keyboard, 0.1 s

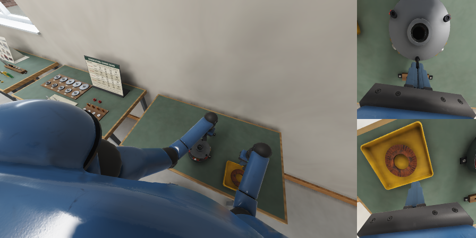R 404 783 209, 0 100 0, -87 0 50, 0. L 185 774 392, 0 100 0, -86 0 51, 6. Base. Camera 1759, 0 82 58, 100 0 0

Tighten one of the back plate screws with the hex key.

L> d1 e2 x5
